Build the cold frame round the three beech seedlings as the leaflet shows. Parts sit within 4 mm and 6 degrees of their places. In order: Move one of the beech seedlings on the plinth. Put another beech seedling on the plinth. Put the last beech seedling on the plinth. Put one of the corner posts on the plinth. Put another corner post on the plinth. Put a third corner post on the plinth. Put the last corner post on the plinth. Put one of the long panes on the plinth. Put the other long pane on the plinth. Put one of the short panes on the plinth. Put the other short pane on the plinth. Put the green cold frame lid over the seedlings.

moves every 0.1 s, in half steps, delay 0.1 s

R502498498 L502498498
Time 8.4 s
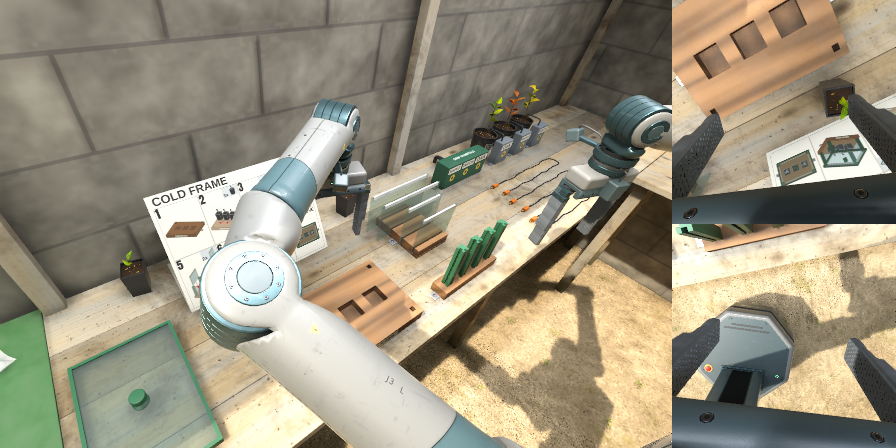C542 R633622389501600500595500530128e717569386 L504632389500600500405500469128e483578307

B503502502
B511507509
B523514518
B534522526
B542528532
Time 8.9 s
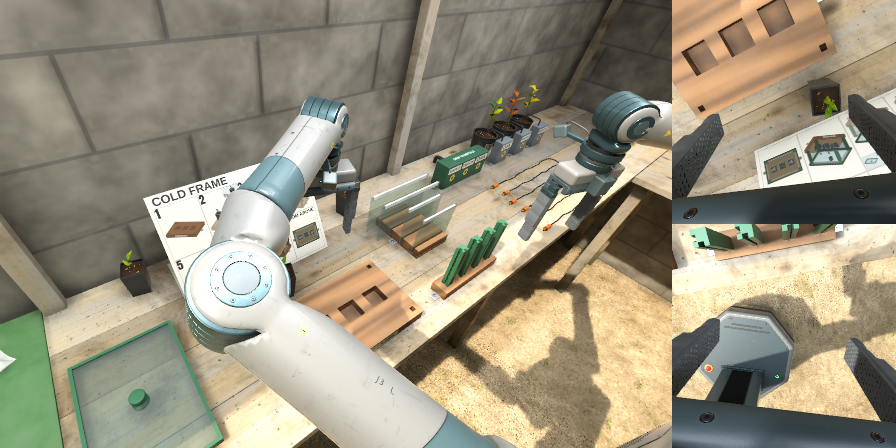C542 R625621393500600500594500533128e710569392 L496631388499600500406499466128e478578307

B547531537
B549532539
B548532538
B544529535
B537524530
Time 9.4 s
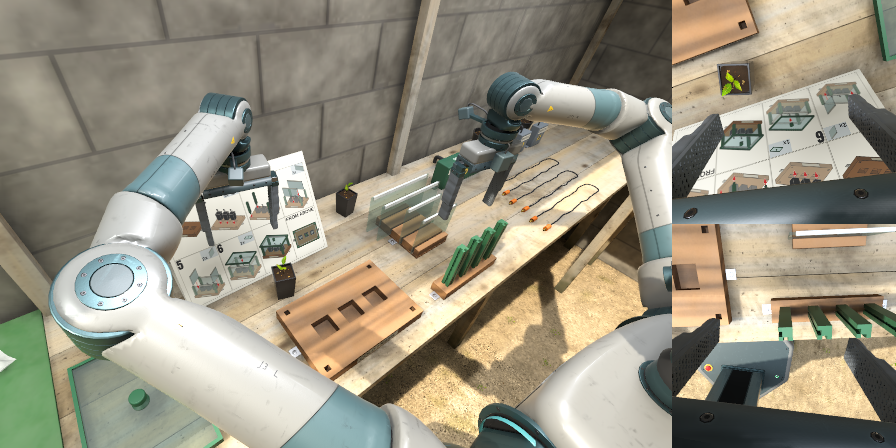C542 R582622409501600500589500546128e669569418 L455632387500600500411500454128e450578303

B528518523
B517511514
hold
hold
hold
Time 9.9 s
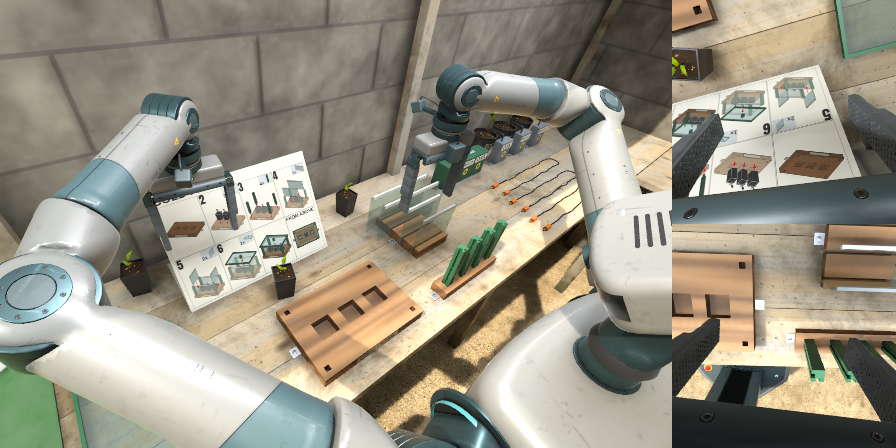C542 R563622413501600500586499551128e646569429 L438632384500600500414500449128e435578299

hold
hold
hold
hold
hold
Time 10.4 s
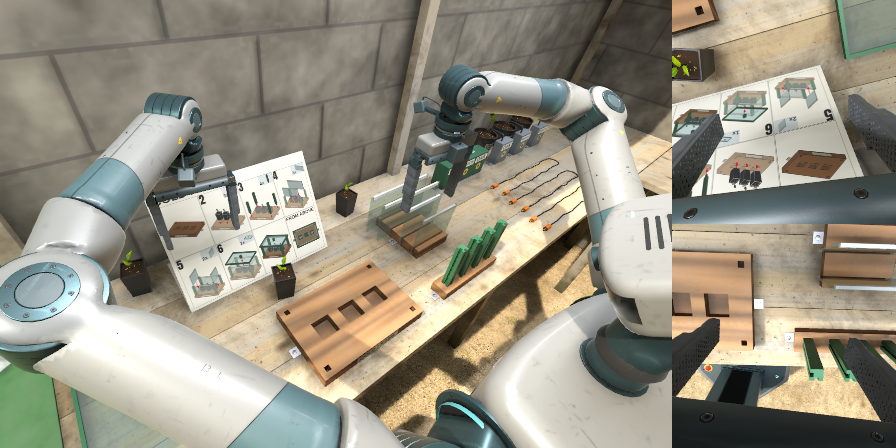C542 R564622413501600500586500551128e646569429 L438632384500600500414500449128e436578300

hold
hold
hold
L508504500500494500500
L518508501500484500493
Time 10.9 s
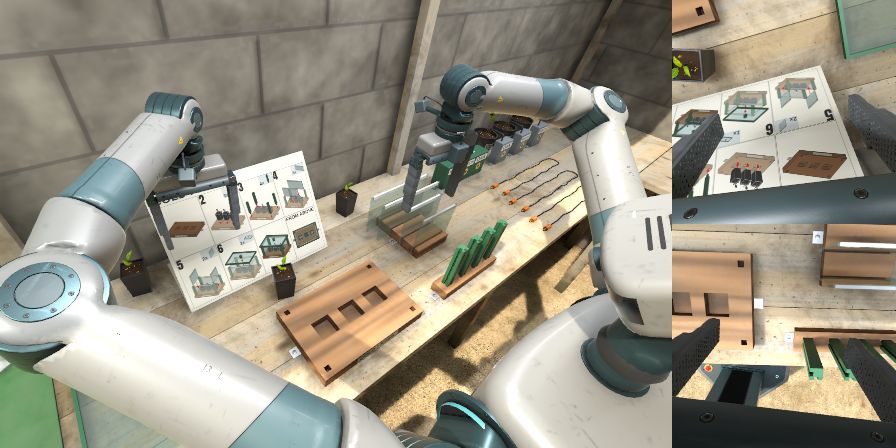C542 R564622413501600500586500551128e646569429 L439632384500600500414500449128e436578300

L532516503500472500500
L540520506500464500495
L548526508500456500500
L552528510500452500495
L554530511500452500500
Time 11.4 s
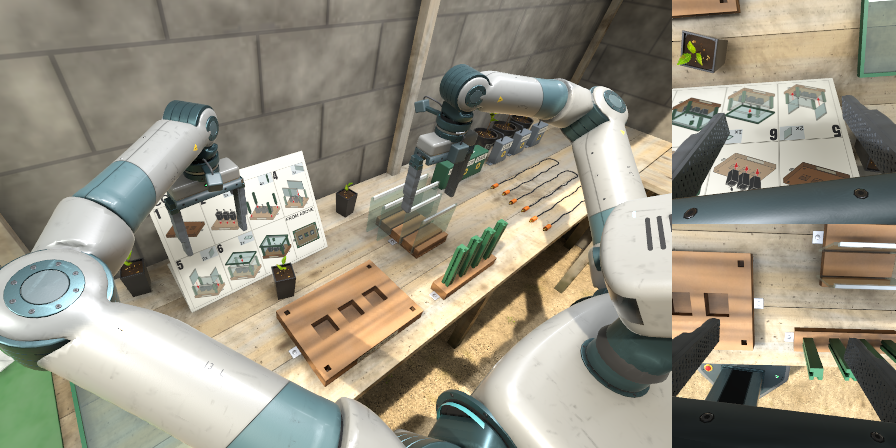C542 R564622413501600500586500551128e646569429 L445636386500600500428500431111e436578301

L552530510500452500494
L552530510500452500500e507500520
L552530508500450500495e509496520
L554528509500450498500
L554528509500450498495
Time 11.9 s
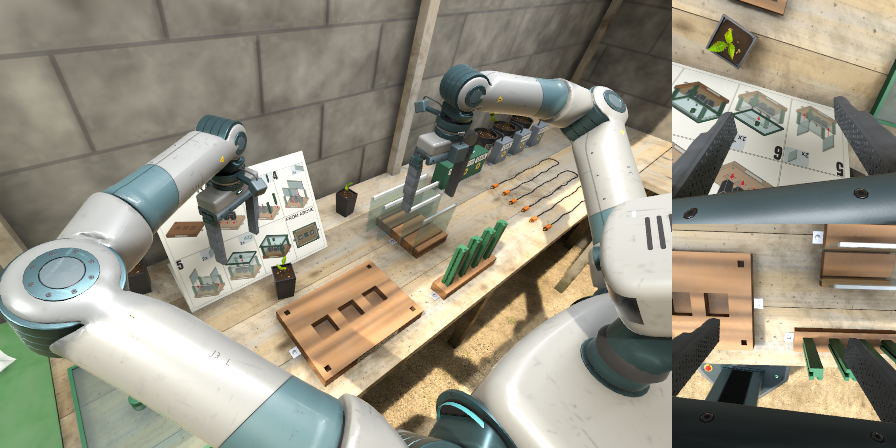C542 R564622413501600500586500551128e646569429 L456643388500600499457499410100e437578305

L552528510502452500500
L552532510502452500495
L552530510500452500500
L554530509500450500494
L552530508500450500500e515496531
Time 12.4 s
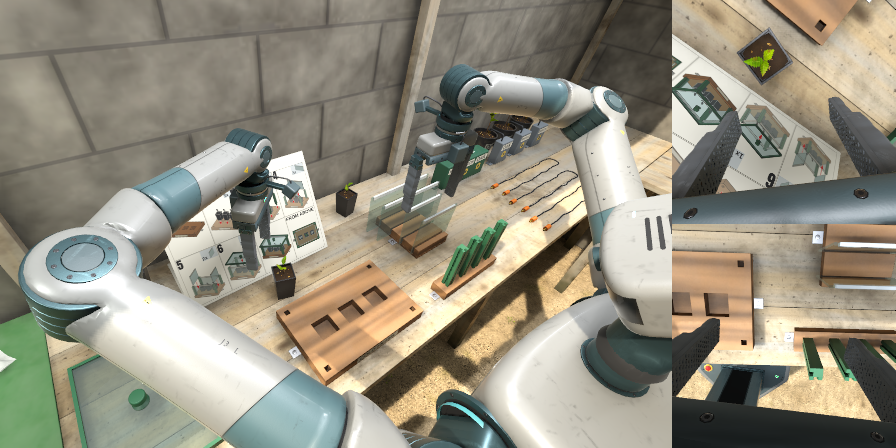C542 R564622413501600500586500551128e646569429 L466650390500600500491500400084e439578309

L552530508500452500496
L550528508500454498500
L546526508500456498500
L538522506500464500500
L526516505500474500500
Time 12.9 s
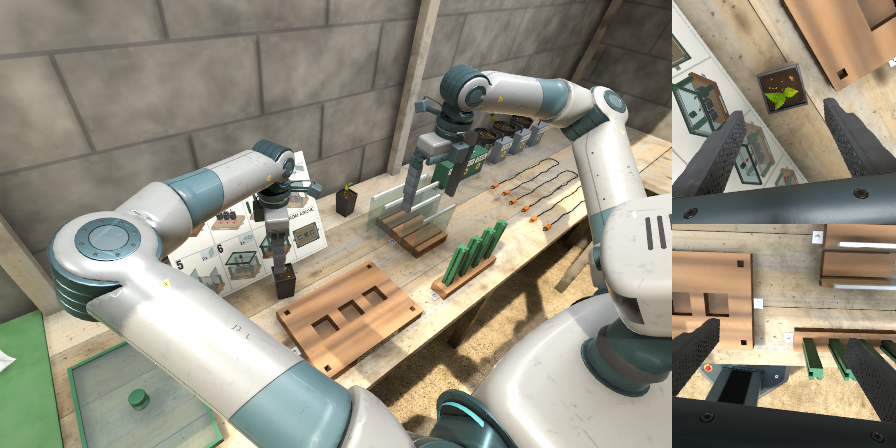C542 R564622413501600500586500551128e646569429 L477656393500600500525500403080e442577315

hold
L508502500502494500497
L504498498502498500497
L502498498502500500497
hold
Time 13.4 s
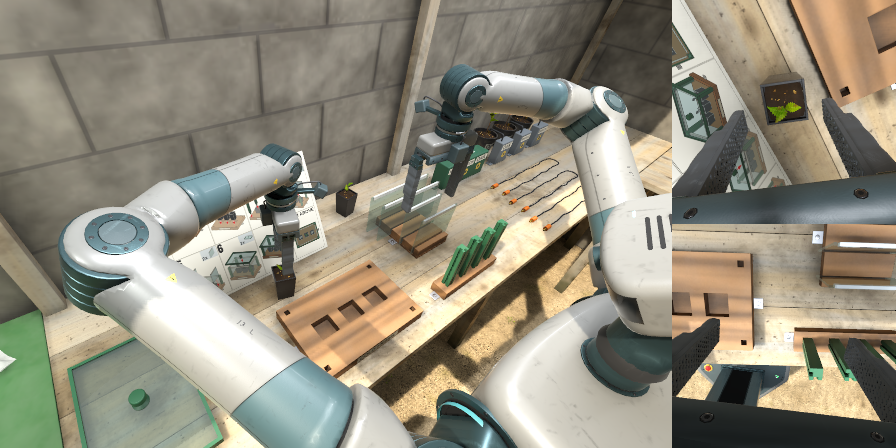C542 R564622413501600500586500551128e646569429 L479658393500600500534500406077e443577317

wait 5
L502496496
hold
hold
hold
hold
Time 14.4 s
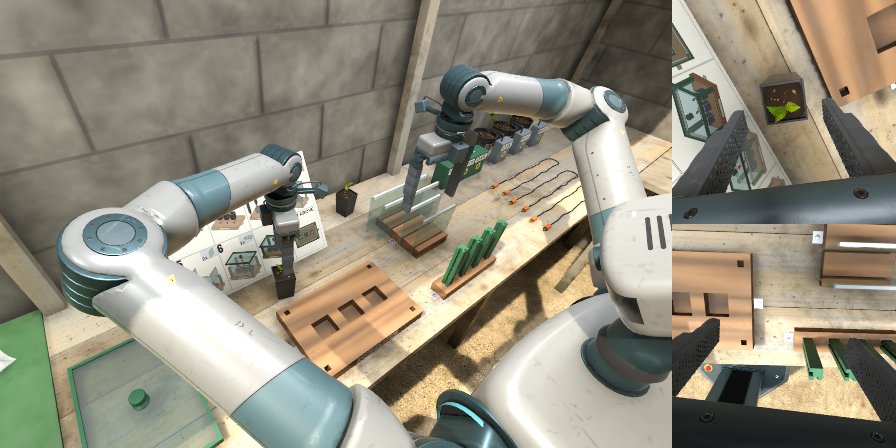C542 R564622413501600500586500551128e646569429 L479657393500600500533500406077e443577317

L500512498
L498528496
L496550496498502500500
L496566496e495534514
L498574498e495536514
L500574498e495538514
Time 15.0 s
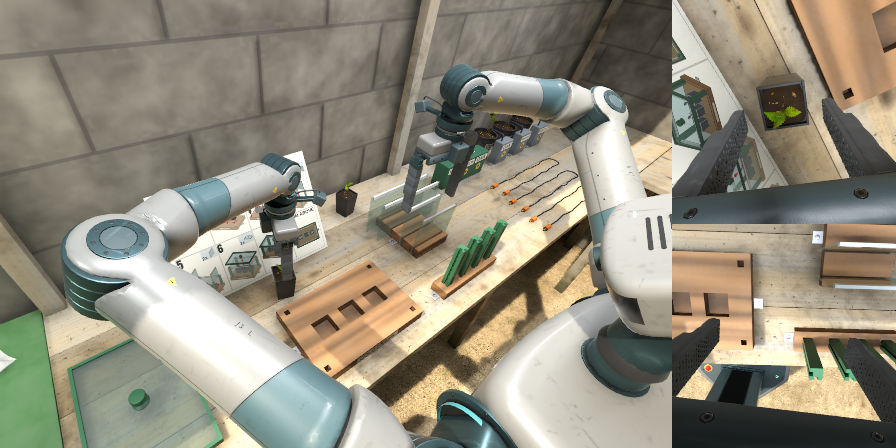C542 R564622413501600500586500551128e646569429 L479663393500600500533500406077e442581318

L500560498e497532514
L502544498
L502524498
hold
hold
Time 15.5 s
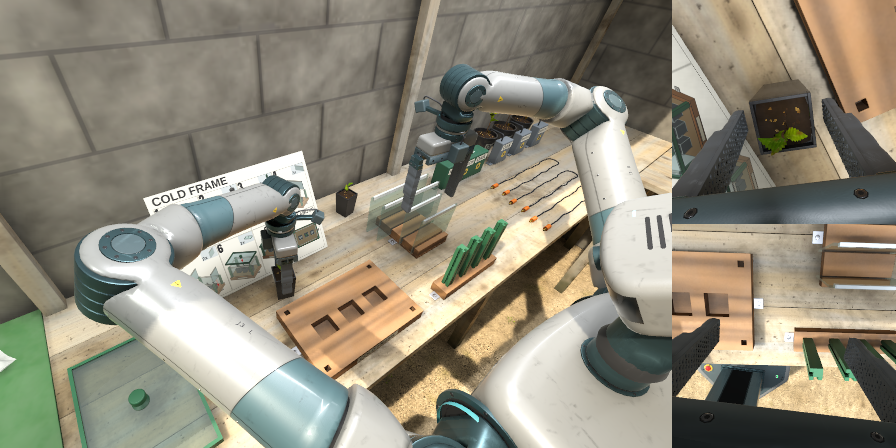C542 R564622413501600500586500551128e646569429 L478676393500600499533499405077e441586320

L500498498500500500473
hold
hold
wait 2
L500498498502500500496
hold
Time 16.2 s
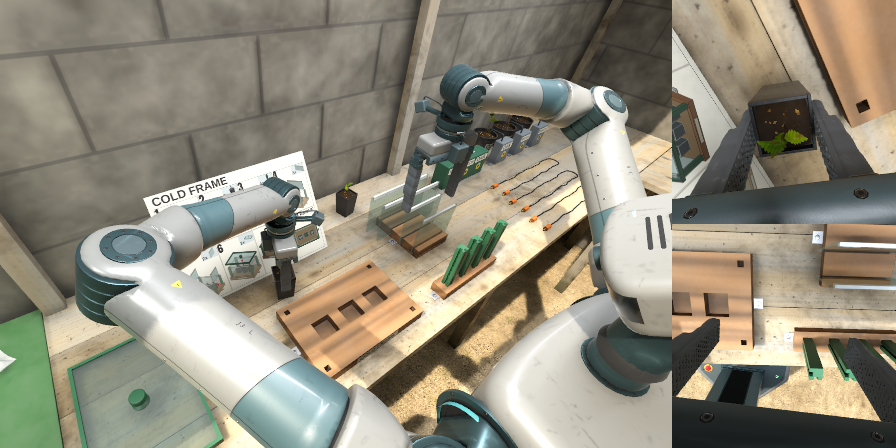C542 R564622413501600500586500551128e646569429 L478677393500600499533499405053e441587320

hold
L502498498500500500500
hold
hold
R494498510502506500496 L502478498
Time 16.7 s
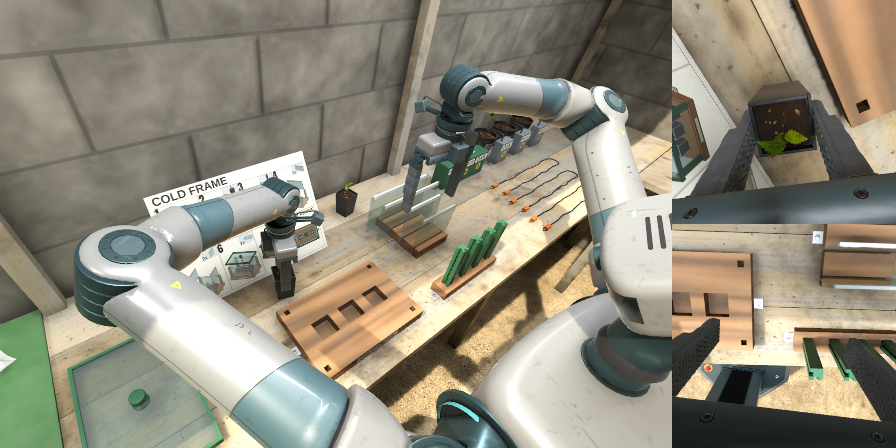C542 R564622413501600500586500551128e646569429 L478677393500600500533500405053e441587319

R485498523502514502486 L502456496
R470498543504524502500 L513426487500496500500
R459500558504532502475 L527412469500492500500
R451500572506540502500 L553428444500484500500e503452474
R446500578508544502491 L576458419500476500500e501458472
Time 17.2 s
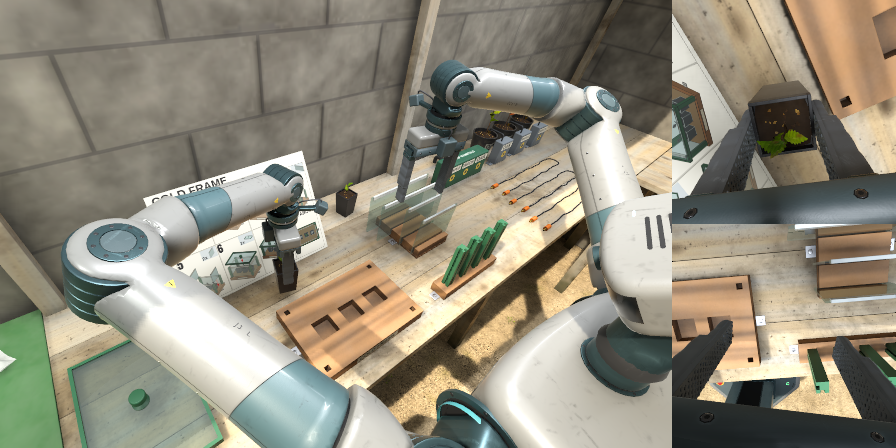C542 R559622421500600501592500538103e643569429 L481666390500600500535500406053e441582317

R444502581510546502500 L591488402500472500500e503466478
R444504581510546502492 L595500398500470500500e503474484
R444512583510546502500 L593506400498472498500e506478492
R444520583510546502495 L586508408498472498500
R444530583510544500500e432510499 L570506425498478498500
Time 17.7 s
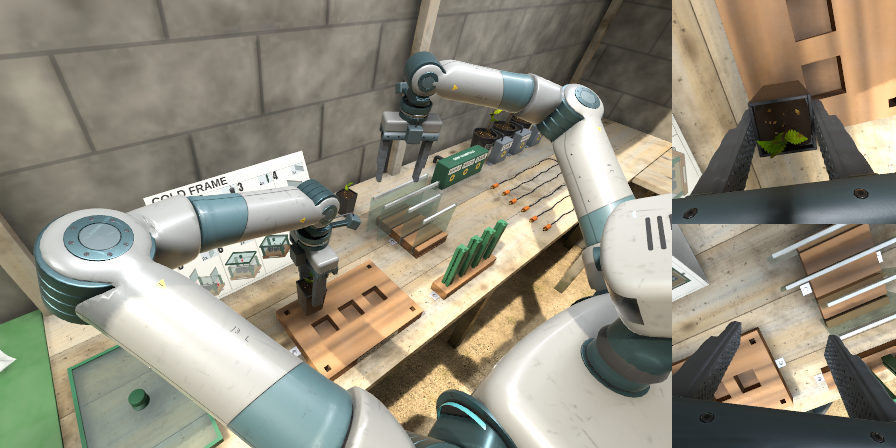C542 R547623438500600507600499506081e633569429 L499663371499600501553501415053e442574312

R444538583510546500497e428514499 L551504446498484498500
R446550584510546500500e424522498 L529502469
R446562584510546500500
R446572584510544498500
R446578584510544498500
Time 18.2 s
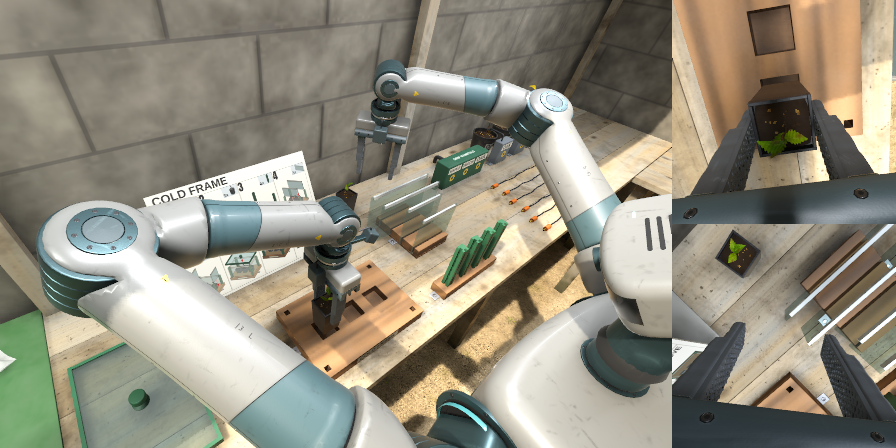C542 R537632454504599511597499476078e618572429 L507665362500600500560500420053e443571313

R446584582510546498500 L502496498
R446586580508546498500
R450584576508544496500
R455576570508538496500
R465560554508530498500
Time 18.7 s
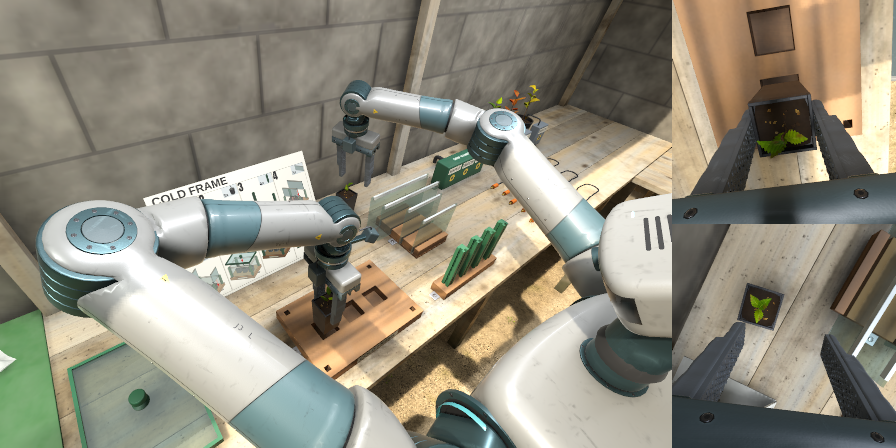C542 R525649471510599514584499446078e597584427 L507664362500600500560500420053e443571312

R476542537506522498500
R489522520
R498510508
hold
hold
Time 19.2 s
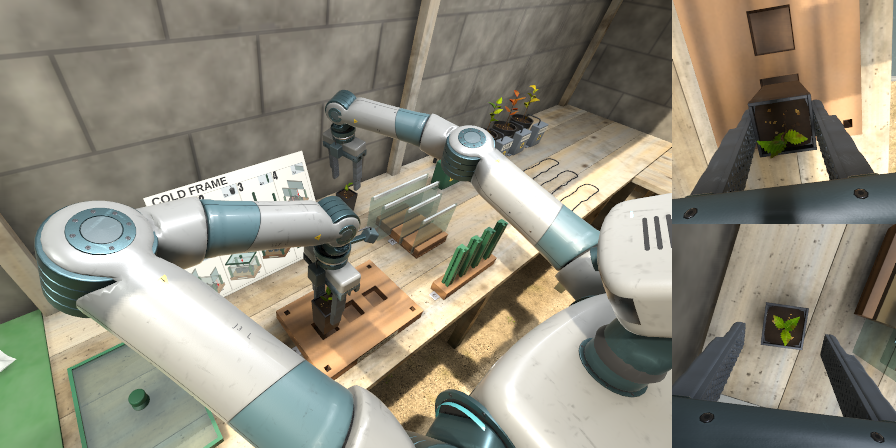C542 R520658479514598515575499434078e582593422 L507664362500600500560500420053e443571312

hold
hold
hold
R504496496 L504498500
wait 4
R506512498 L502512500500498502500
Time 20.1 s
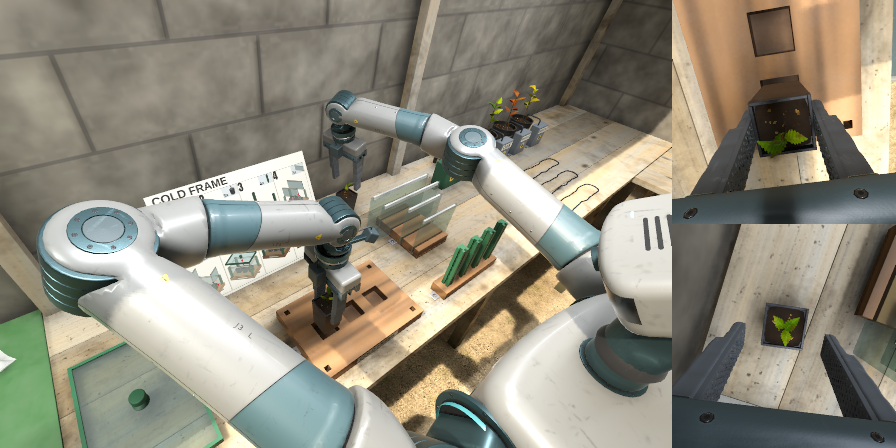C542 R520658479514598515575500434078e583593422 L507664362500600500560499420053e443571313

R510528500 L500526502502498504500
R514550505 L500540502
R514566507 L502546502
R514574507 L502544498
R512572509 L502536498
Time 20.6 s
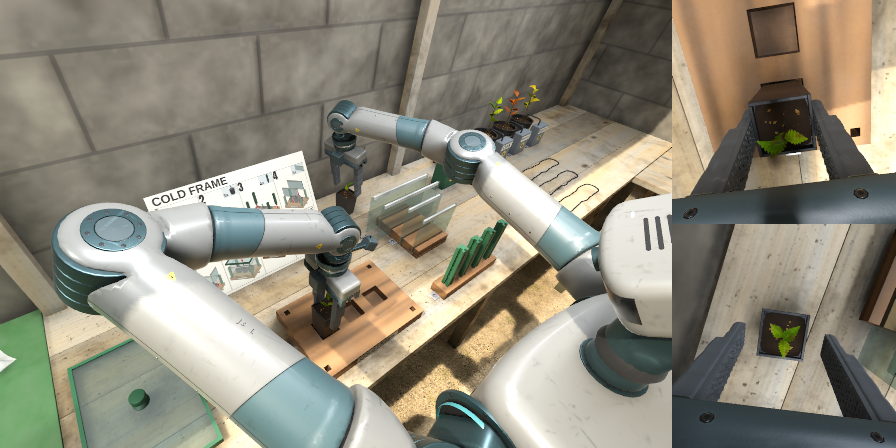C542 R521664480514598515575499434078e585596424 L507670363499600500561501421053e443574315

R514558507 L502522498
R510542504 L502508498500500500500
R508524500
hold
L502500498
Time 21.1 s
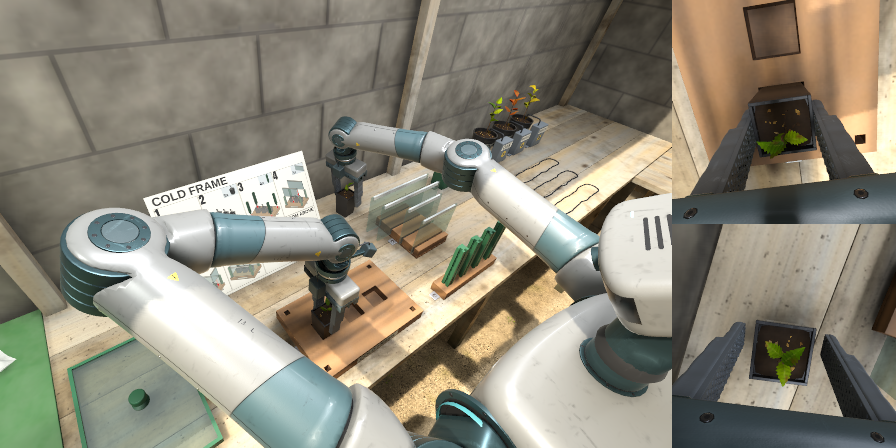C542 R523677482514598515575499434078e586603426 L507675363499600500561501421053e443577317

R502498498500500500472 L502500498500500500515
hold
hold
hold
hold
R504498498502500502497
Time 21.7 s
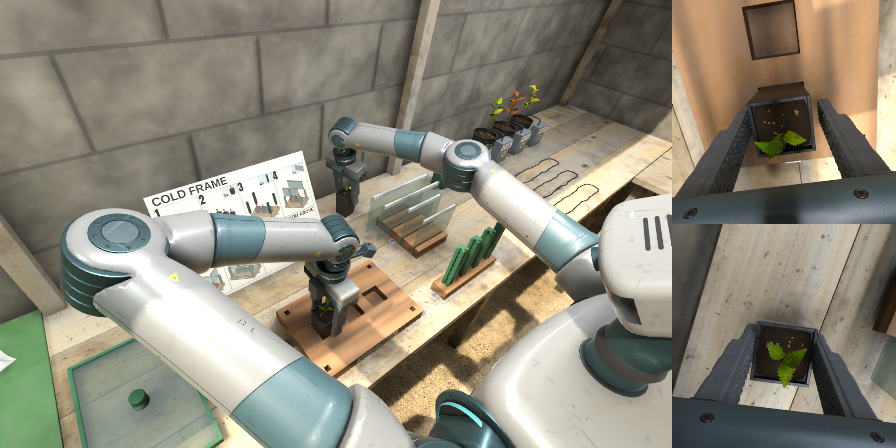C542 R523677482514598515575499434053e586603425 L507675363499600500561501421068e443578317

hold
R504498498500500500506
R502498498500500500500
hold
hold
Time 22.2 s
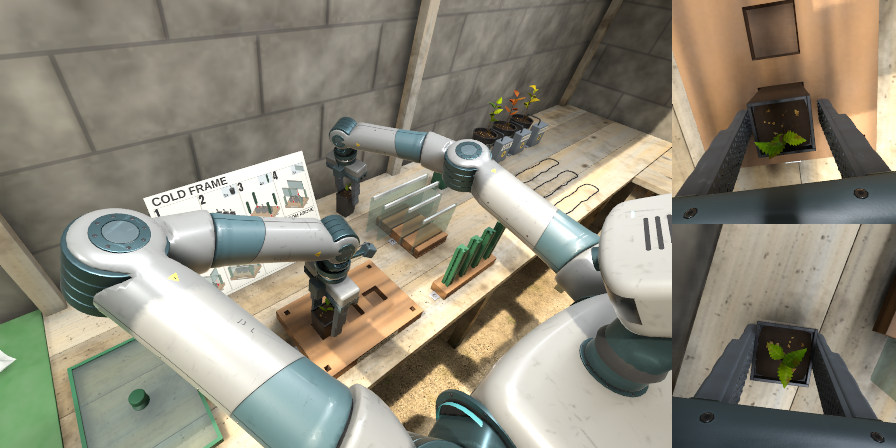C542 R523677482514598515575500434053e586603426 L507675363499600500561501421068e443578317

R502476496 L502478500e506484498
R502452494 L502454500
R503420478 L502418500
R504404454500502500500 L498392496500498500500
R504420416500504500500 L484374493500494500500e501442442
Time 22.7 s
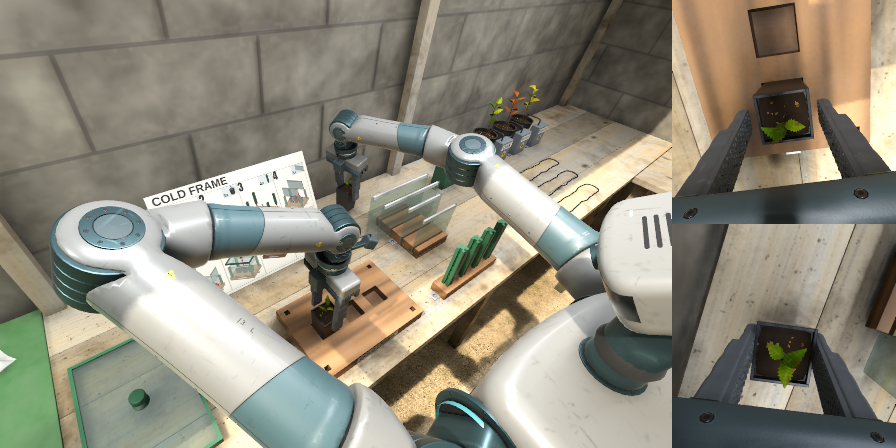C542 R523669480514598516575500434053e587599426 L507667363499600500561501421068e443573315

R505450384500506500500e544444510 L467372488502488498503e492450422
R506482362498508500500e542456510 L435388483502480494500e475472397
R507496352498508500500 L409412478504472492500e462500380
R505502350496508500500 L385444473506464490500e454526372
R503504348498508500500 L371470470508460490503e456544372
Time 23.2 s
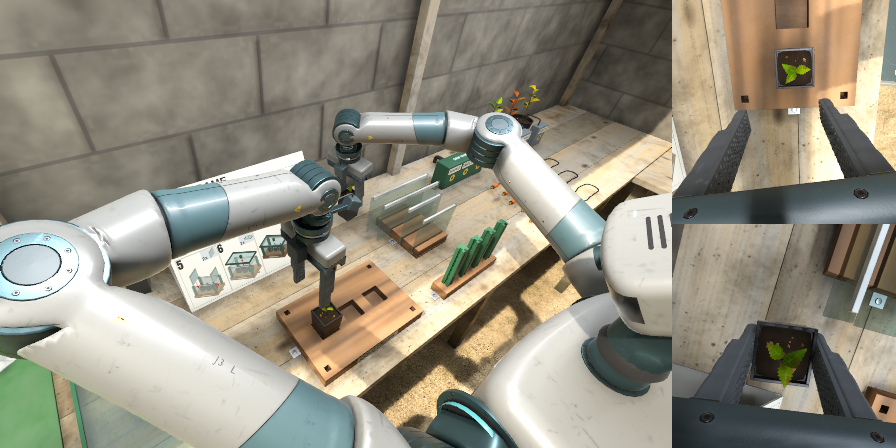C542 R524661456514598516572501430053e597587428 L495644360502600502570500429071e440565297

R503504348498510500500 L365486474508458490500e460554378
R505504348498510500500 L363494478508458492500e467556386
R505506350496508500500 L363498484510456492500
R505504350496508500500 L362498492510456494503
R505506350498508500500 L362498504512456495500
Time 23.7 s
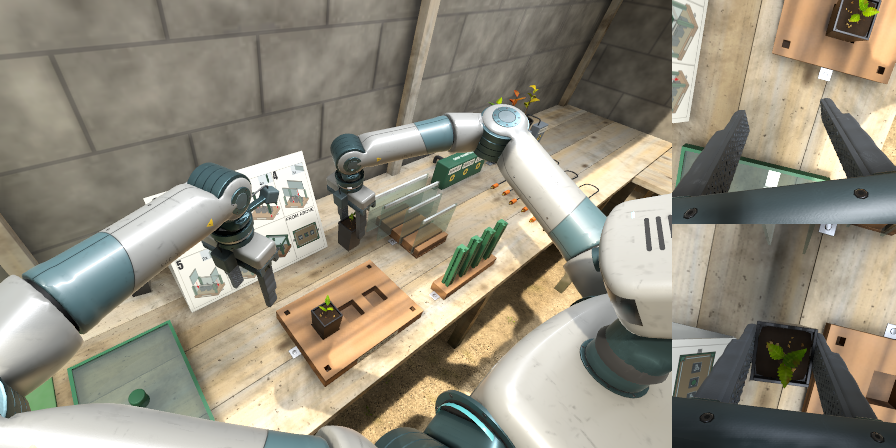C542 R524662425515598515568501426053e598582427 L467641356508599511588498453077e432575271

R505504350498508500500 L359498511512454495500
R505506350498508500500 L361498522512454497500e494528468
R505504350498508500500 L360498532514454497500e497518486
R505504356498508500500 L364496542514454499500
R506504366498508500500e442486461 L363496552514454499500
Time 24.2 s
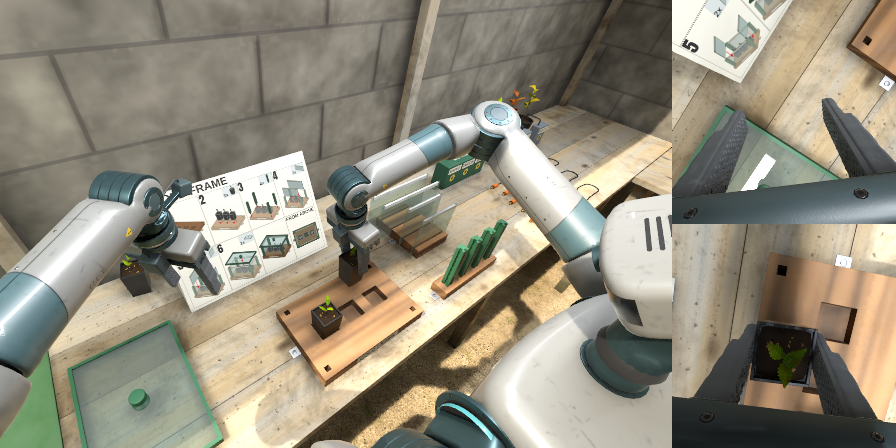C542 R524663394516598514563501423053e590578422 L437641359508597522599496484077e430584259

R505502394 L367496560514456501500
R504502422498504500500 L371496570516456503500
R504500456 L374496576516458503500
R503500480498502500500 L376498580514458505500
L380512580514458505500e500500578
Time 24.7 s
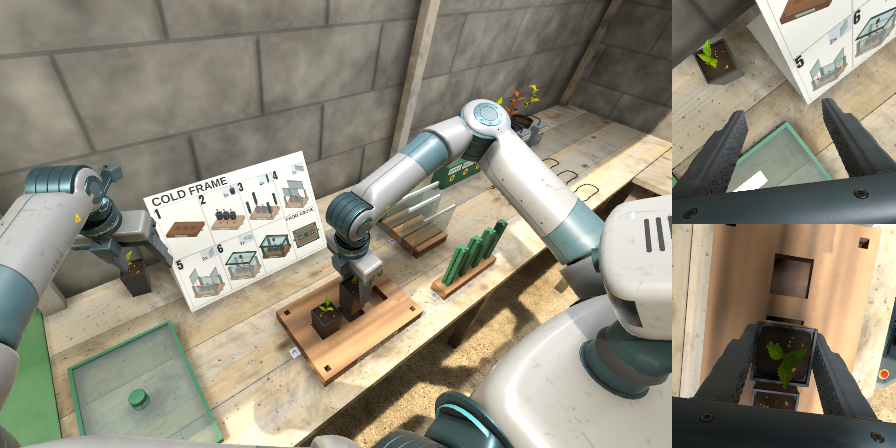C542 R525664376516598513561500421053e581576416 L409641372500594533599494515077e429585266

R502498498 L388530577514460505500e500508580
L409560562512468505500e499520564
L434578545510476504500
L463578528
L485564515
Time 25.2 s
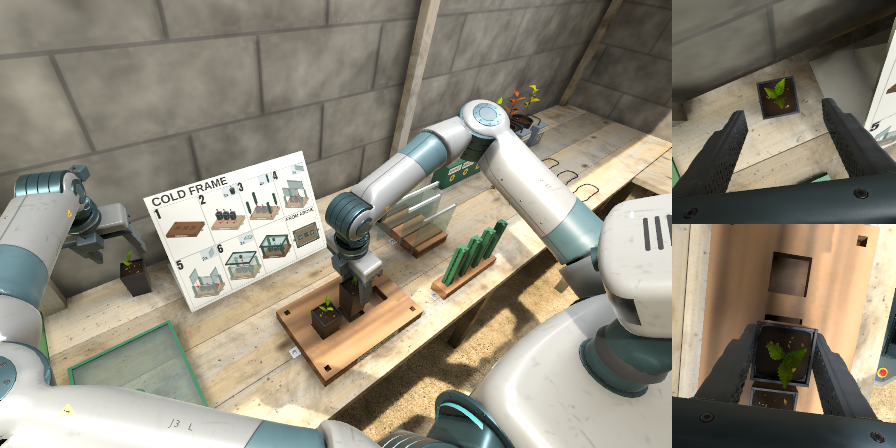C542 R525664376517598512560500420053e580576415 L389650384491592538593494537077e429587279

L500536508
hold
hold
L504498500
hold
hold
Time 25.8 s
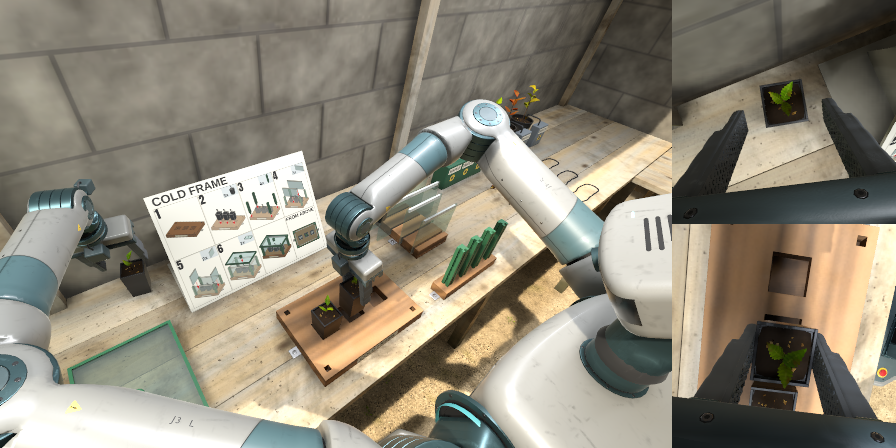C542 R525664376517598512560500420053e580576415 L387658386489591540592494539077e428591281

hold
hold
L506494500
hold
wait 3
R502512500502500500500 L500518506500498500500
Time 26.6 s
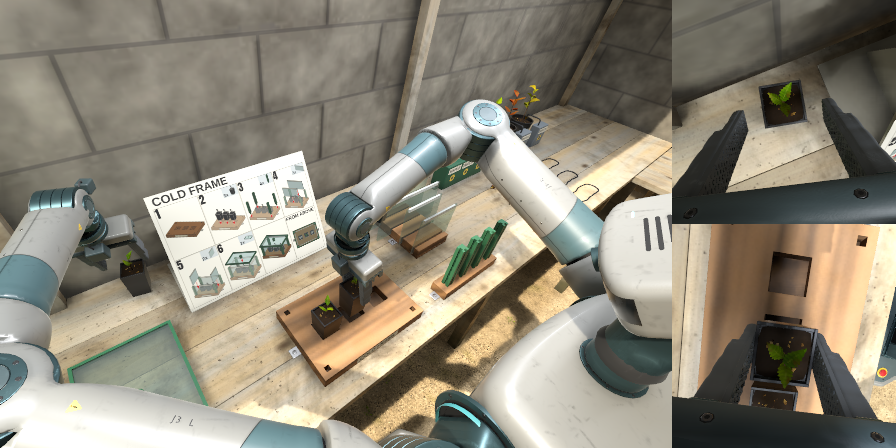C542 R525664376517598512560500420053e580576415 L387658386489591540592494539077e428591281

R502526500 L497540514
R502542500502500498500 L493568526500498502500
R502546500 L490582534500498502500
R504544500 L493578532
R504536500 L497562526
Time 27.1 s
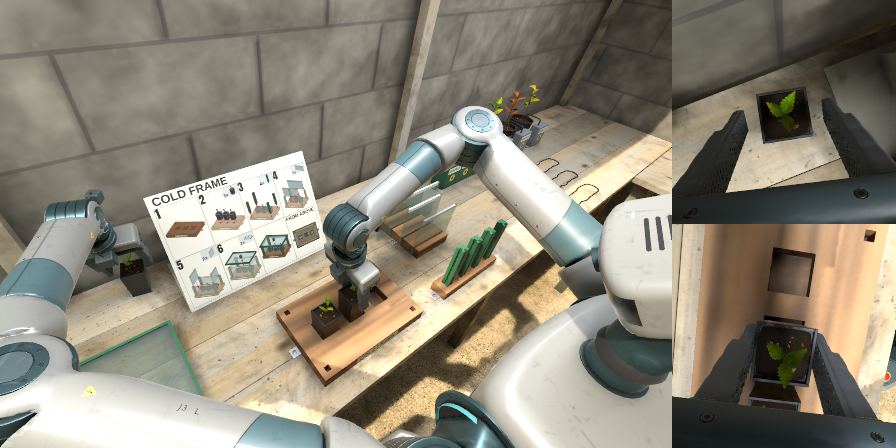C542 R524671376518598513560500420053e578579415 L386670391488591539591495540077e428595285

R504522498 L499534514
R504510498
hold
hold
R502502498500500500515 L502498498500500500473
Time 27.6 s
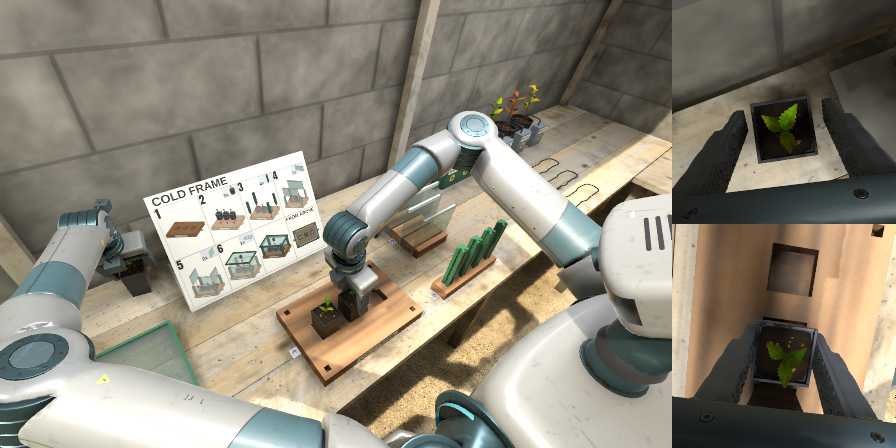C542 R525675376517598513560500420053e577582416 L385676393488591539591495540077e428599290

hold
hold
R502498500
hold
L504496500500500500496
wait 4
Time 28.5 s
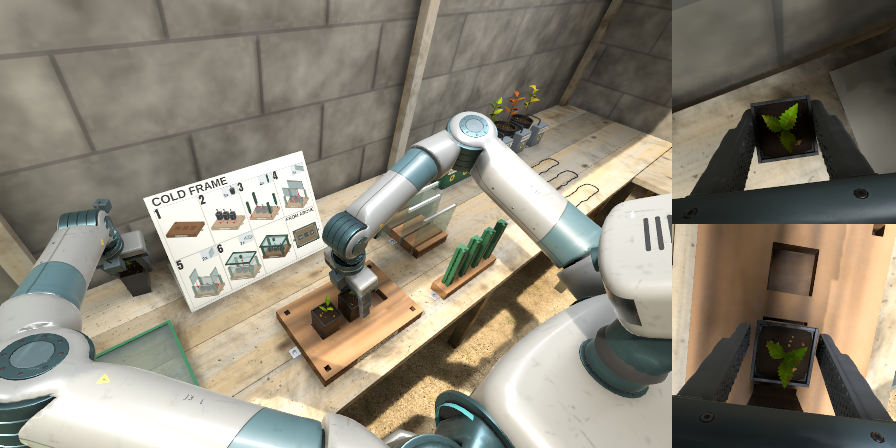C542 R525675376518598513560500420068e577583416 L385676393488591539591495540053e428599290

R504498500
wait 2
R502476500 L504476498
R502452500 L502450498
R502414500 L502412498
R506388500 L504382498e510450504
R516366505500500502500e539424490 L504362498
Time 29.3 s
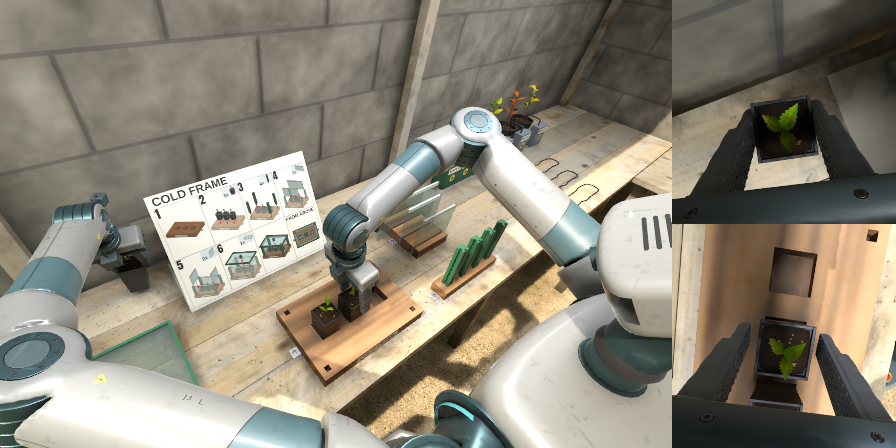C542 R524671376518598513560500420068e579579416 L385672393488591539591495540053e428596289

R528362509500500502494e552422494 L504352498
R553372521498500504500e578430510 L504350498
R577390532496500504491e599446525 L506350498
R602418543494500506500 L518354495500504500500
R620444550494500506494 L536358492500508500500
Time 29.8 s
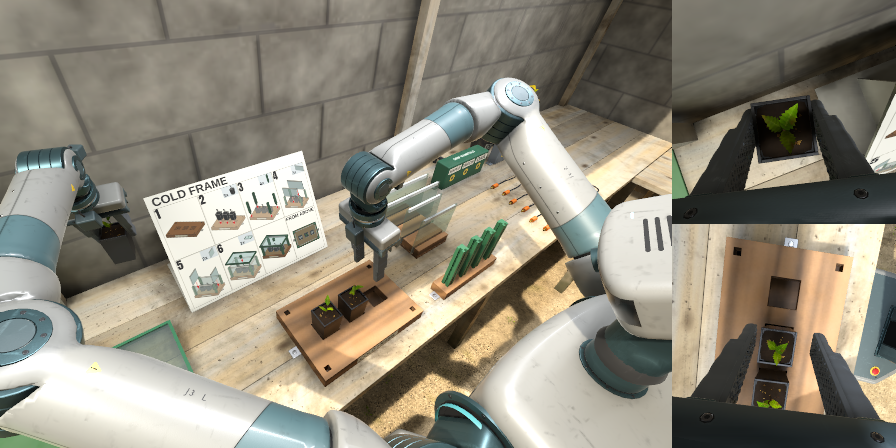C542 R531643379515598512560501420055e592563416 L385641393488591539591494540053e431583290

R630468554494500508500 L563372479500514502500
R634482554494500508497e660514546 L589390470500522502500
R636494554494502508500 L614416461500528500500
R636500554494500506500 L628440454500532498500
R634510556494500506500 L638460452500534498500
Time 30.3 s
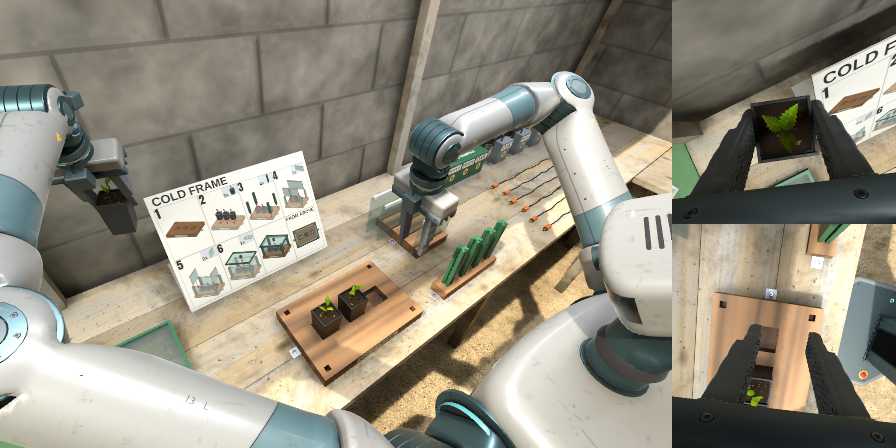C542 R557635390509599508561501420046e625563426 L398616389492591541595495530053e434573284

R634516556494500506500e670556512 L642472453500536498500e499494440
R634524556494500506500e672562500 L646478455498536498500
R632528556496500506497e671568490 L648480457498536498500
R626532554496500506497e663576482 L652482461498536498500
R616532549496500506500e650572471 L652486467500538500500
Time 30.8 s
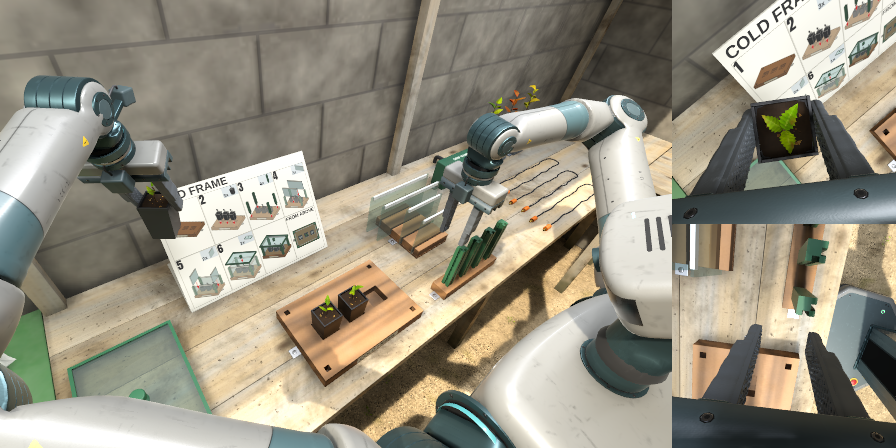C542 R584638402504600503561500420043e662574428 L426609380502591541600495506053e434571270

R594526538496500504500 L653490473500538498500
R569518527498500504500 L653492479500538498500
R537510514 L653496485498538498500
R516504507 L653500491498540498500e509478528
L652502497500540498500e512472539
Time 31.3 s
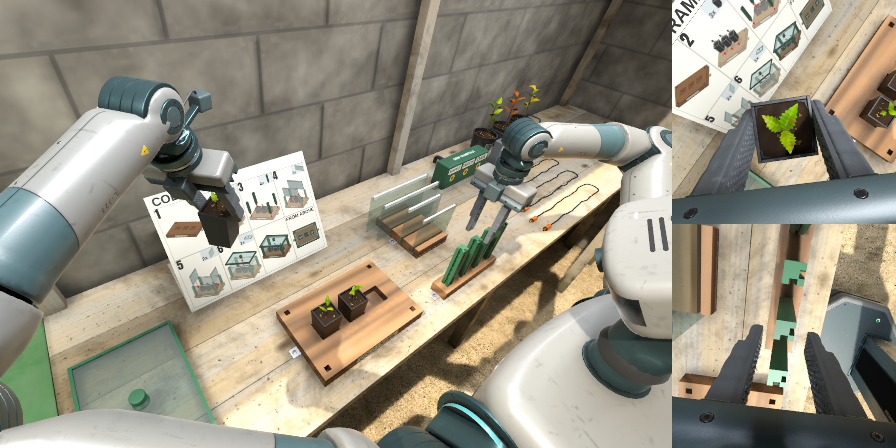C542 R603644410500600500561500420043e686586422 L458607375512591539598496480053e434570268

R502498500 L654504503500538498500
L654508509500538498500
L653510515500538498500
L651514521500538498500e524472585
R500498498 L649516527500538498500e530470593
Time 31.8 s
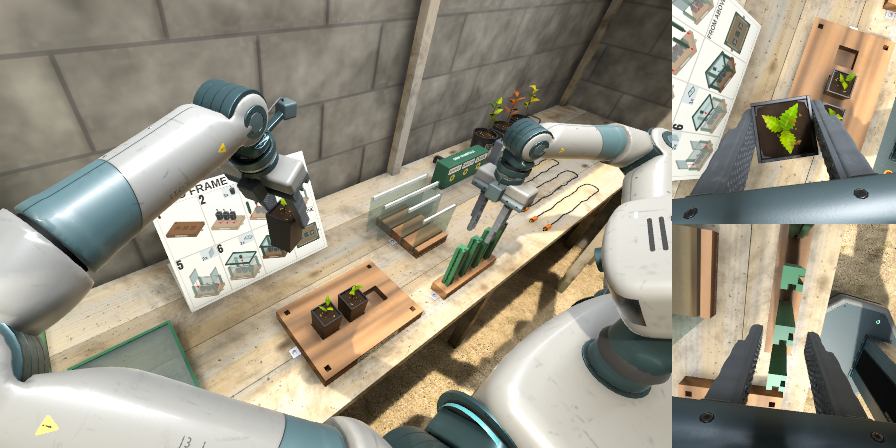C542 R603644410500600500561500420043e687587422 L489608376522591534589495454053e437564278

L649520531500536498500e535470604
L647522533500536498500e541476612
L643528535500534498500e545482616
L639536535500534498500e547492616
L627558532500532498500e545506614
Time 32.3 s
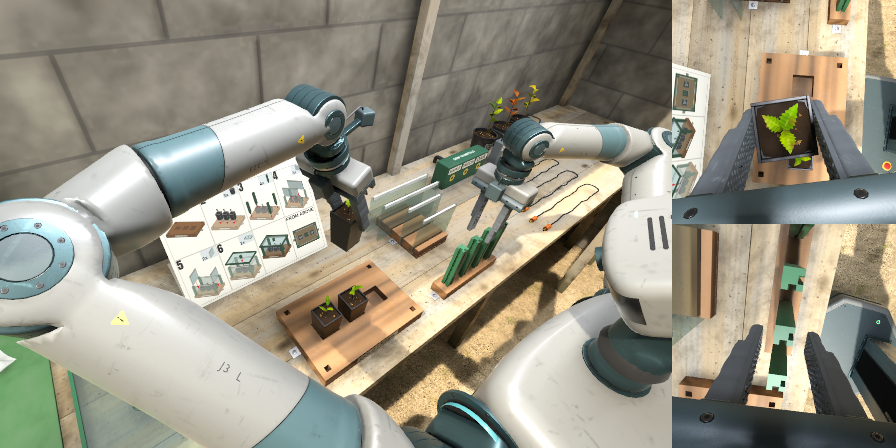C542 R603644411500600500561500420043e687586422 L516612382530591527575495434053e445557299

L611580527500528498500e539520608
L583606520500520498500e526536591
L555624513502514498500e513548575
L528638505e499558558
L512642501e494562548
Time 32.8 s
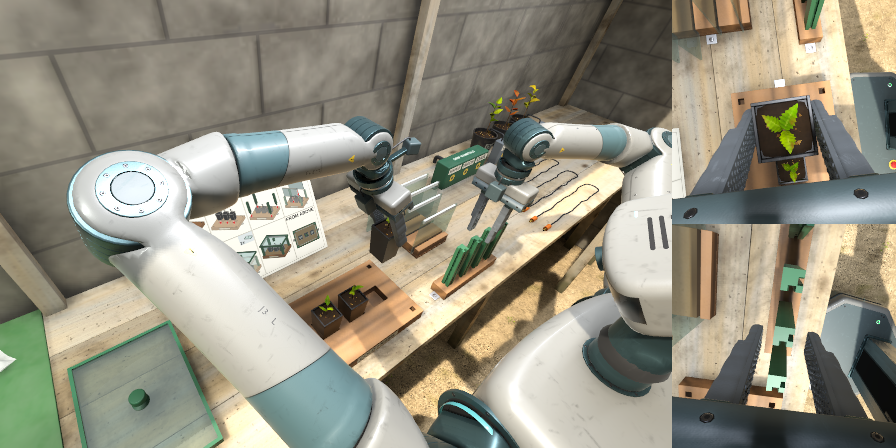C542 R603644411500600500561500420043e687586422 L541630388535592520560494420053e453560319

L502640496e492564542
L500630496e494562538
L500602496500500500500e497550532
L500572496
L498538496
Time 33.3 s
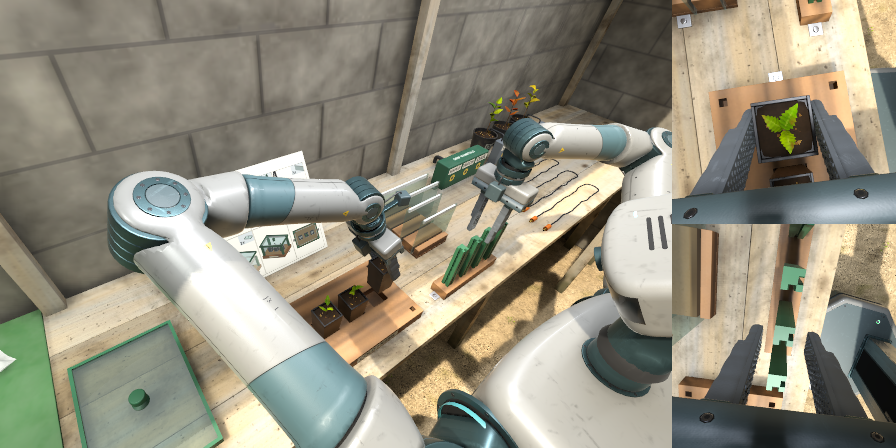C542 R603644411500600500561500420043e687586422 L542658389536591520559495419053e452572328

hold
L498504496
hold
hold
hold
hold
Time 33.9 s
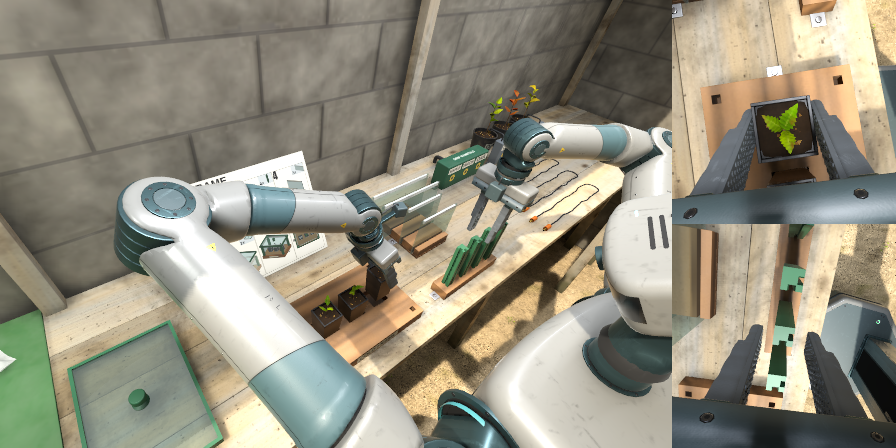C542 R603644411500600500561500420043e687586422 L542664389536591520559495419053e452575330

R496498496 L496498496
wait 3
L498498496
hold
hold
R498510496 L498512498
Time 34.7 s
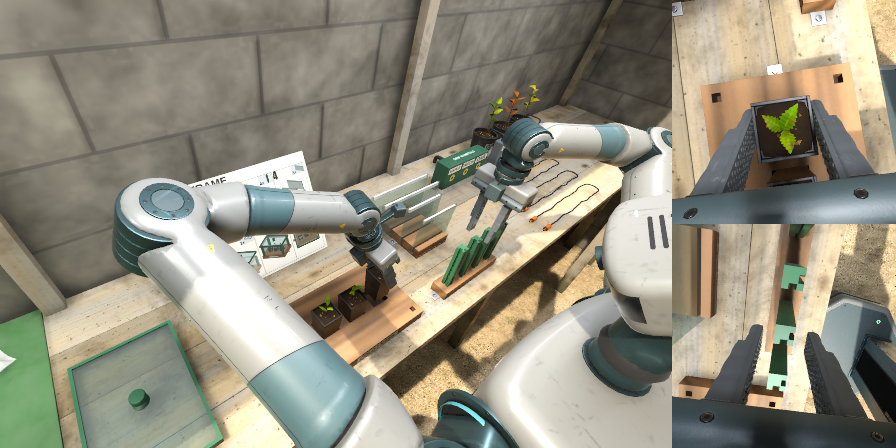C542 R603644410500600500561500420043e686586422 L542664388536591520559495419053e451575329

R498526496498502498500 L498526500
R498550496 L498542500
R500568496 L500546500500498498500
R500576496 L500544498
R500574496 L500536496
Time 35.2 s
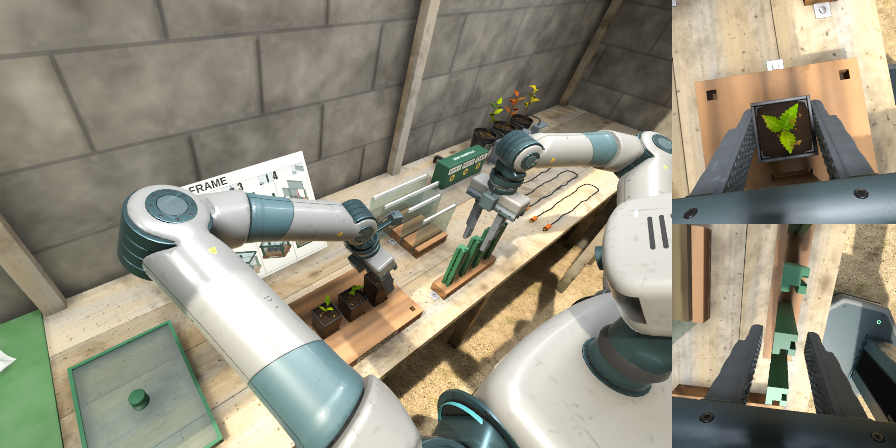C542 R603653410501600499560499420043e686589423 L541671389536591520559494419053e451579331

R500560496e498524506 L500522496500500500500e504510508
R500544496 Le504504506
hold
hold
R498502498
